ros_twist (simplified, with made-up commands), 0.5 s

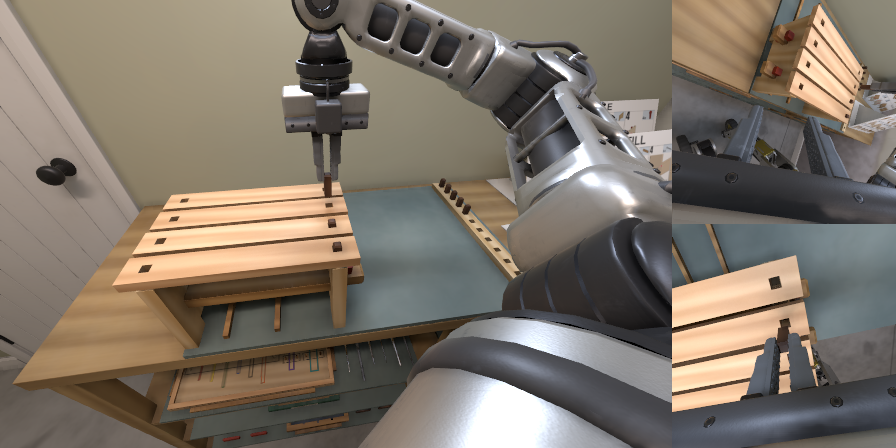R 385 -285 265, 0 0 -100, -55 -84 0, 11. L 436 162 326, 13 -68 -72, -33 -72 62, 44. Base. Camera 104 -56 460, 57 -51 -64, -66 -75 0

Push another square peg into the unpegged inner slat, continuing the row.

right_twist: {linear: {x: 0.000, y: -0.002, z: -0.031}, angular: {x: 0.00, y: 0.00, z: 0.02}}
right_gripper: {position: 0.000}
left_twist: {linear: {x: 0.000, y: 0.000, z: 0.000}, angular: {x: 0.00, y: 0.00, z: 0.00}}
left_gripper: {position: 0.044}
cmd_vel: {linear: {x: 0.000, y: 0.000}, angular: {z: 0.000}}
